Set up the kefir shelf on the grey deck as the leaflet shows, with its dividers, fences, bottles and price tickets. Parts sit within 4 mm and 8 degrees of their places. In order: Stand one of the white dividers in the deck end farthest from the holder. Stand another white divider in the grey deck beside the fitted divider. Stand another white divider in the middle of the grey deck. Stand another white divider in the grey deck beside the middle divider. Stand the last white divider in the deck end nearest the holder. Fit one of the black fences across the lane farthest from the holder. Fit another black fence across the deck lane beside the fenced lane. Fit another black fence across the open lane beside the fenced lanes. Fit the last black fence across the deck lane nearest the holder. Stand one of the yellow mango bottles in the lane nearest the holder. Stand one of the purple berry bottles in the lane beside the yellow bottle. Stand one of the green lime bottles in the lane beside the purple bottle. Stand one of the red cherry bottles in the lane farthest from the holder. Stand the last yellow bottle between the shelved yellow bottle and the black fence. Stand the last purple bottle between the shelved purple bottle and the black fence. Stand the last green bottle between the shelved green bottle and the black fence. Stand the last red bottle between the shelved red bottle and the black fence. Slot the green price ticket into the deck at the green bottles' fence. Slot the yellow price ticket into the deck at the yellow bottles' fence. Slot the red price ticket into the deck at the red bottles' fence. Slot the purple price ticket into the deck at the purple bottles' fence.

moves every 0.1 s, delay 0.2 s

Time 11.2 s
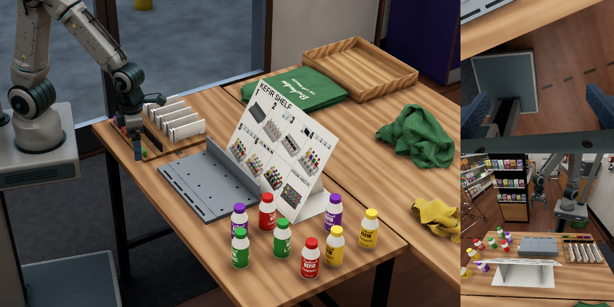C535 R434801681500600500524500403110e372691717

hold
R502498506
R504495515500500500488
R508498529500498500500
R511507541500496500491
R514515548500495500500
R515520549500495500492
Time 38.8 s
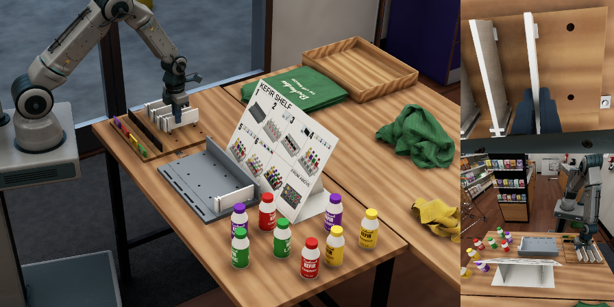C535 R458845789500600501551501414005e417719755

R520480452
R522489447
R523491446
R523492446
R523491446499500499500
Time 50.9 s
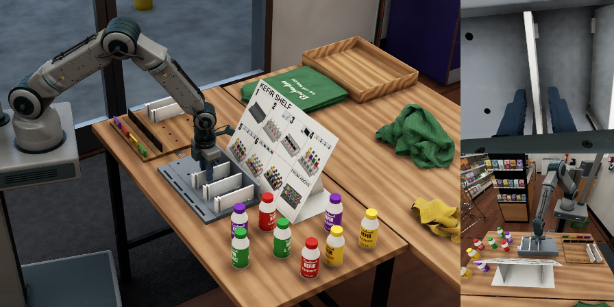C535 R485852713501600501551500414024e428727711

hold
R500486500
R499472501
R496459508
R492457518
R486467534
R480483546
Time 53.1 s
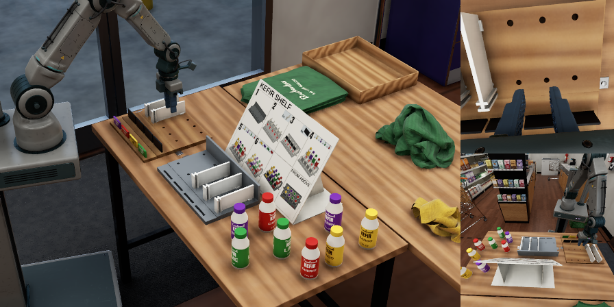C535 R452836795501600500551500414027e409711755

R486534533
R493538518
R497531507
R500517500
hold
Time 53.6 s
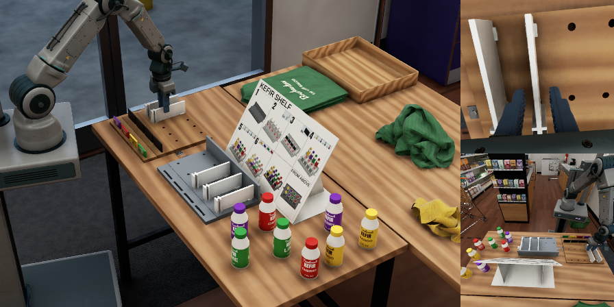C535 R445850812500600500551500414027e410721770

hold
hold
R500500500500500500473
hold
hold
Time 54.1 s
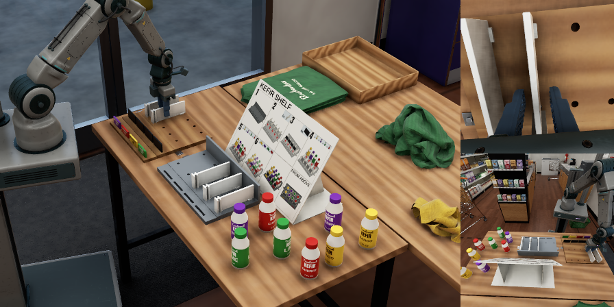C535 R445852812501600500551500414027e411723771

hold
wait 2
R500487499
R501475496
R507467483
R512471467
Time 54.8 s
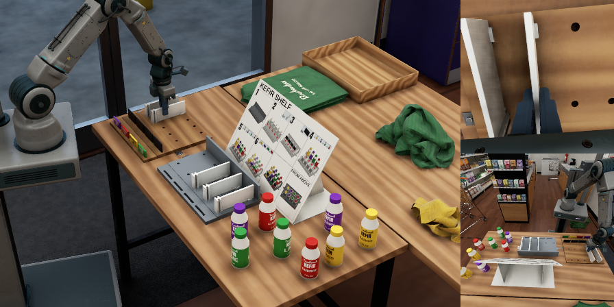C535 R445851812501600500551500414005e411722771

R518478454
R520486449
R521490448
R520491448
R520490448
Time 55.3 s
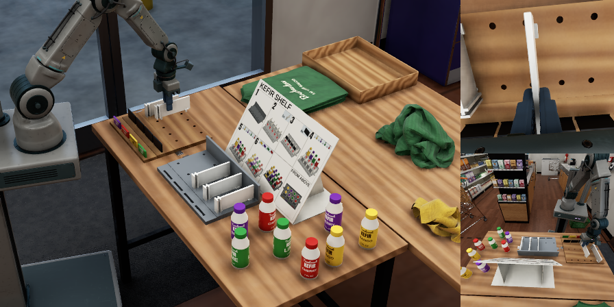C535 R451838795501600501551500414005e409713757

R520490448
R521490448
R521490447
R521491447
R521490447
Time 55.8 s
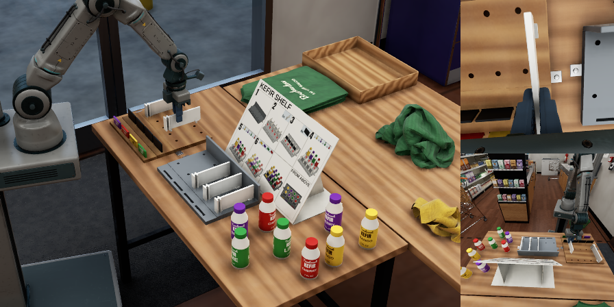C535 R461834768501600501551500414005e410709740

R521490448
R520491448
R519500451
R517511456
R511530472
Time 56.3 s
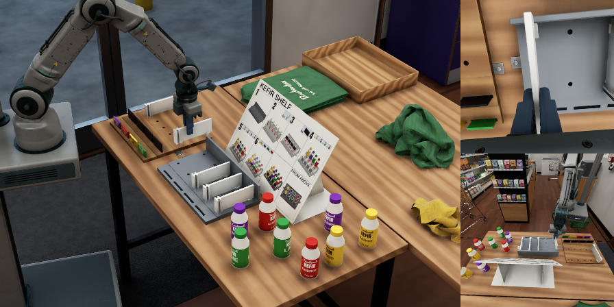C535 R471829741501600500551500414005e411708726

R505544489
R501543500
R500532501
R499516500
R499506500
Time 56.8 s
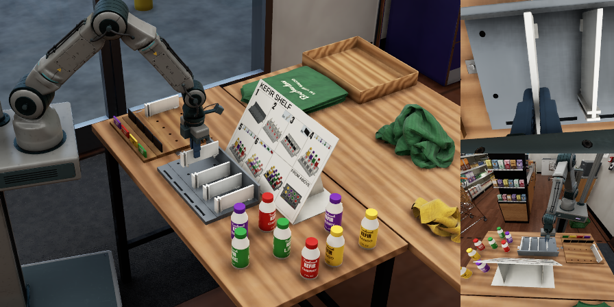C535 R476844729500600500551500414005e421717720

hold
hold
R500501500
R500502501
R500505501
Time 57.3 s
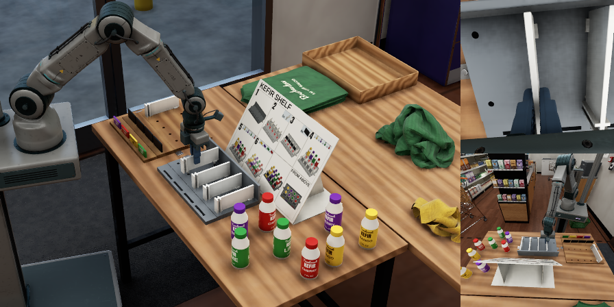C535 R476848729501600500551500414005e423720721

R500507501
R500509500
R500509500
R500506500
hold
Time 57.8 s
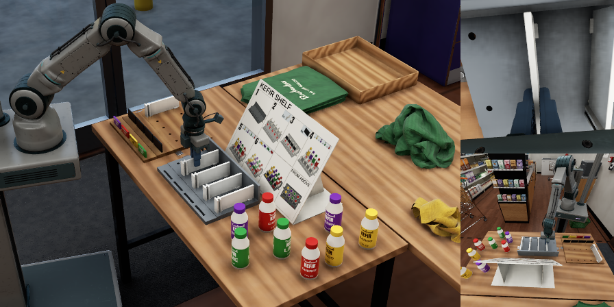C535 R476851729501600500551500414005e424721721

hold
R500501500500500500519
hold
hold
hold
hold
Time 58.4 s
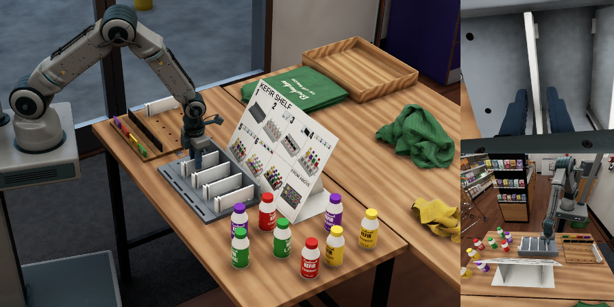C535 R476852729500600500551500414024e425722721

hold
R500487500
R499475502
R496463510
R491462522
R485471536
R480486545
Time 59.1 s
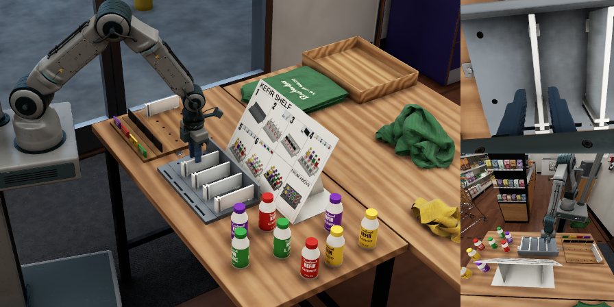C535 R475844730501600500551500414024e421717721

R479496550
R479499551
R478500551e493497524
R479500551
R479500551
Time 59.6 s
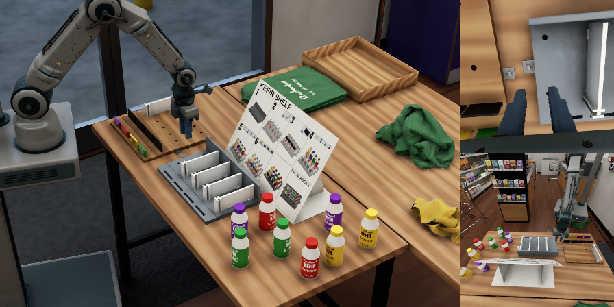C535 R467836753501600500551500414024e413710734

R479500551500500500503
R478500551
R479500551
R479500551501500500500
R479500551
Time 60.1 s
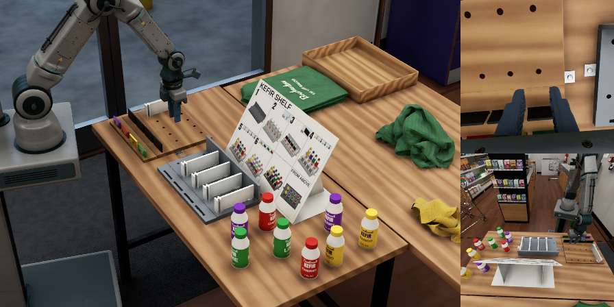C535 R456836779501600500551499414027e409710747

R478500551
R478501550
R479504550
R480509548
R484523539
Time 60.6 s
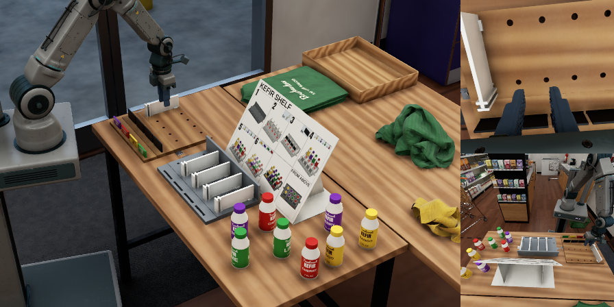C535 R445836805501600500551500414027e405712762

R489535527
R495537513
R498529505
R500516500
hold
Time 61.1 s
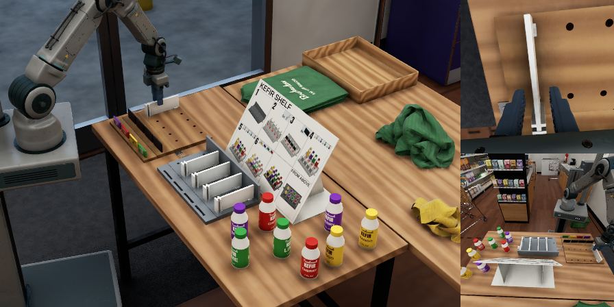C535 R439848823501600500551500414027e406722777

hold
R500499499
hold
hold
R500500500500500500473
hold
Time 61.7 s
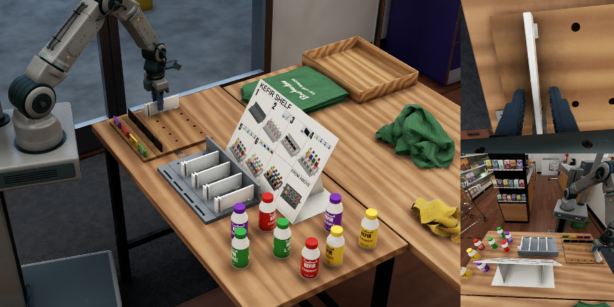C535 R439852823501600501551500414027e407725778

hold
hold
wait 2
R500488499
R501476496
R506468485
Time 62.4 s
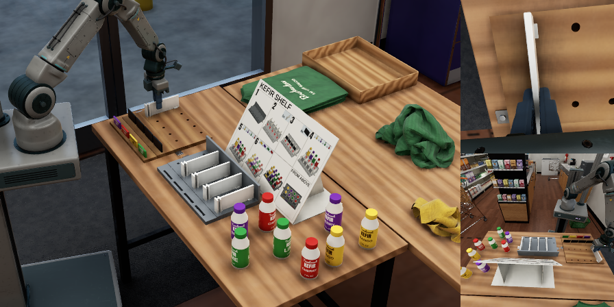C535 R439852823501600501551500414005e407725778

R511469471
R516476459
R518484452
R519490449
R520491449
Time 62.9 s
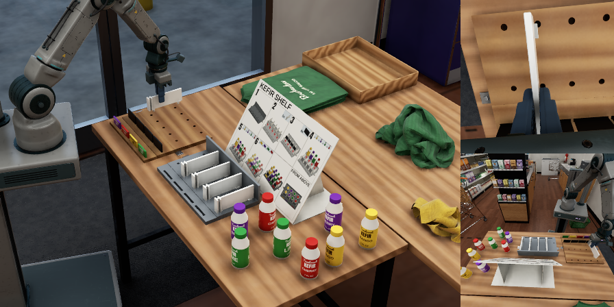C535 R443839810501600501551500414005e405715767

R519490449
R519490450
R519489450
R519490450
R519490449499500500500
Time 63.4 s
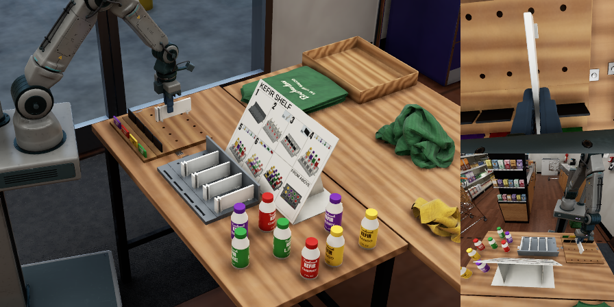C535 R453834784501600501551500414005e406709751

R519490449
R519490449
R519491451
R518502454
R515516461
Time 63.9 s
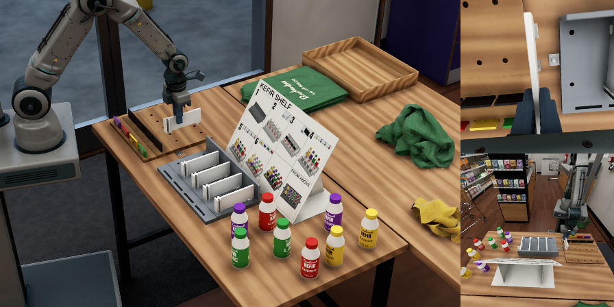C535 R462829758501600500551500414005e407706737

R510534476
R504543491
R500541500
R499530501
R499516500
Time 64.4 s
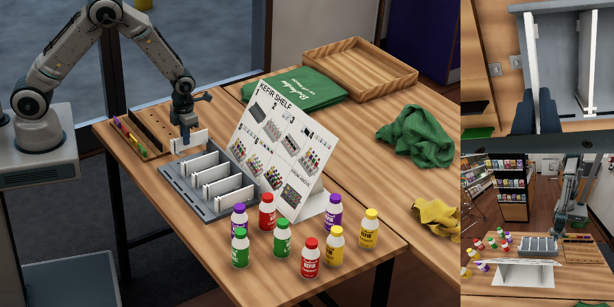C535 R467842744500600500551500414005e415712730

hold
hold
R500499500
hold
R500501500
R500502500
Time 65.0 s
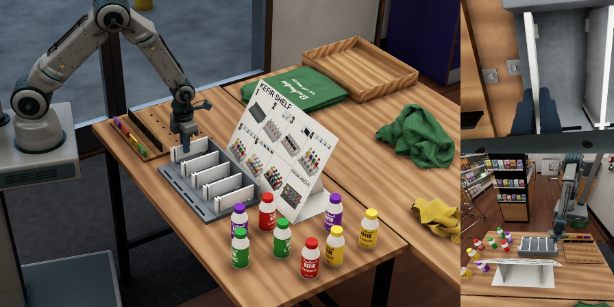C535 R467848744501600500551500414005e420716731

R500505500
R500507500
R500509500
R500509500
R500506500
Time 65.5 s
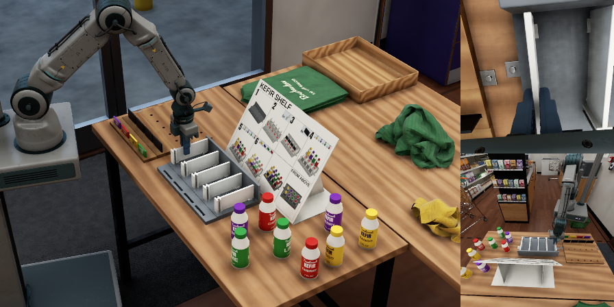C535 R467850744501600500551500414005e421717731

hold
hold
R500501500500500500519
hold
hold
hold
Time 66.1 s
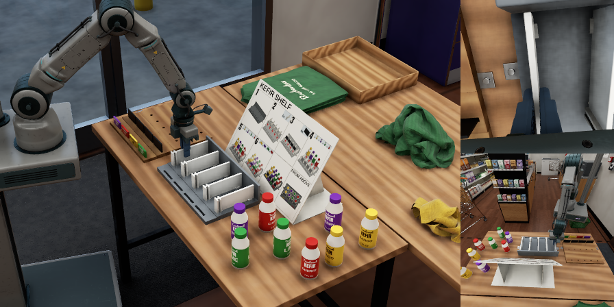C535 R467852744501600500551500414013e422719732

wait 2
R500491500
R499481501
R497475502
R495477504500499500500
R494483505500492500500
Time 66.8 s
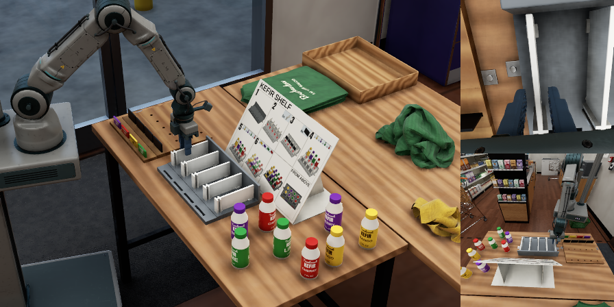C535 R467847745501600500551500414024e420717731

R493490506500485500500
R492496506500481500500
R492498507500481500500
R492499507500481500500
R491500507500483500500
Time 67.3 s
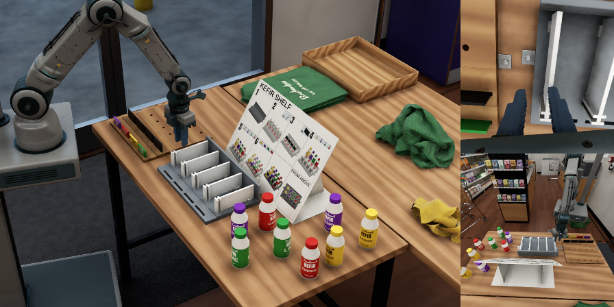C535 R463841747501600500567499426024e415712730

R491501507500484500500
R491502507500484500500
R491502507500484500500
R491502507500484500500
R491501507500485500500
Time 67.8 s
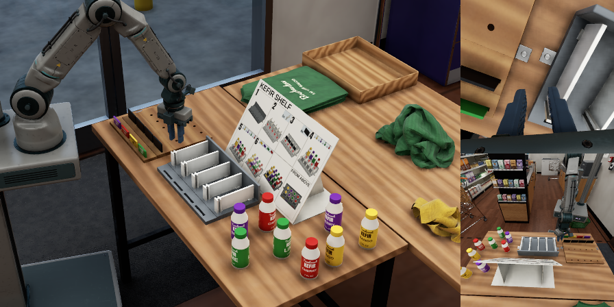C535 R459842751501600500586499450024e414711730

R492501507500485501500
R491501506500485501500e501501494
R491502506500484500500e501500495
R491502507500484500500e500500498
R491501508500484500500
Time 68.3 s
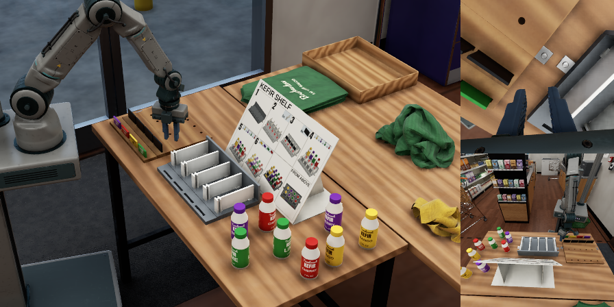C535 R455842755500600500597500475024e414711729

R491501507500485500500
R491501507501485500500
R492501507500484500500
R492502507500484500500
R491502507500484500500
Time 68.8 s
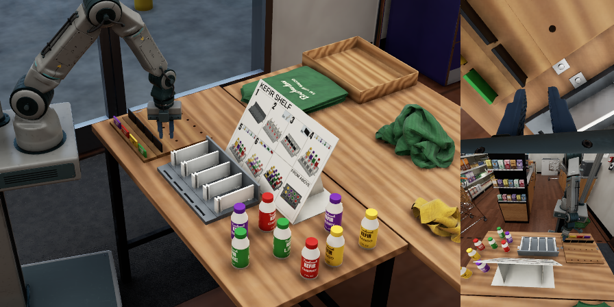C535 R450843758501600501600499502024e413710728

R491502506500484500500
R491502507500483500500
R491502508500482500500
R491503507500480500500
R492505506500481500500
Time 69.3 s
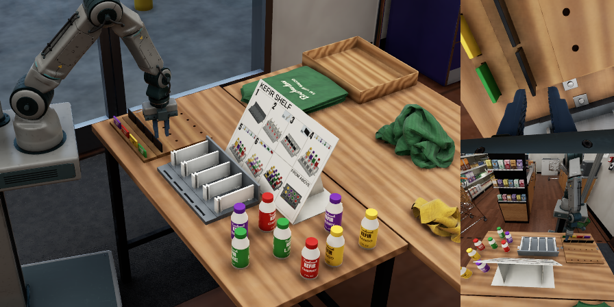C535 R446844762501600500595499531024e414711729

R493509505500488500500
R494511505
R496508503
hold
R500500499
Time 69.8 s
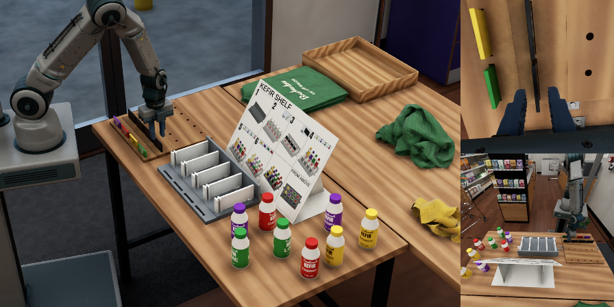C535 R442848765501600500586499551024e416712731

hold
hold
hold
R500505500
R500510500
R499513500
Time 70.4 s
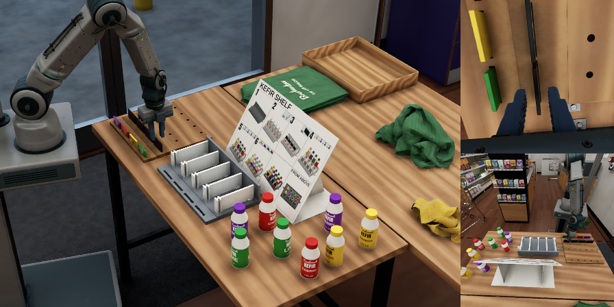C535 R442848765501600500586499550024e416713732

R500513500
R500511499
R500508500
R500504500
hold
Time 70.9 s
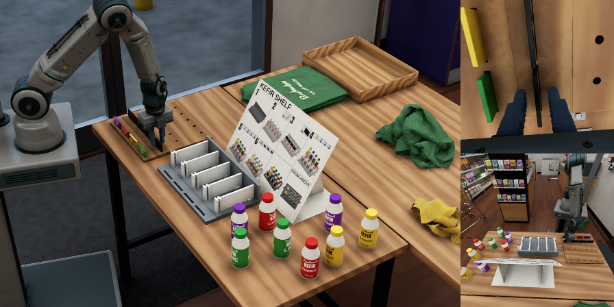C535 R442854765501600500586499551024e419716735

hold
R500500500500499500476
hold
hold
hold
hold
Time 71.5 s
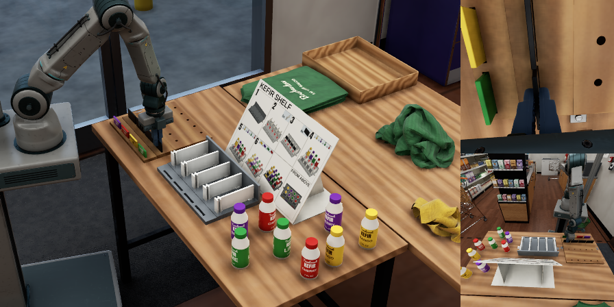C535 R442855765501600500586499551004e420717735

hold
R501487499
R503473496
R508461486
R514459476
R522466465
R527477457
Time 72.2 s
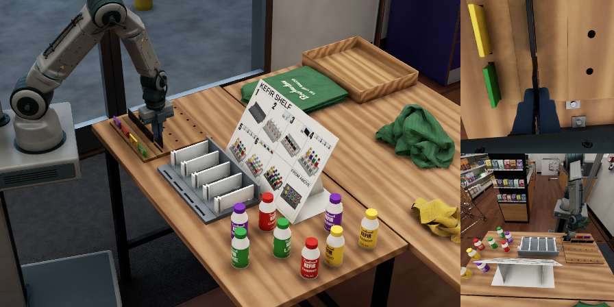C535 R443846763501600500586499551004e415712729

R530488452
R531494451
R531497450
R531497450
R531497450
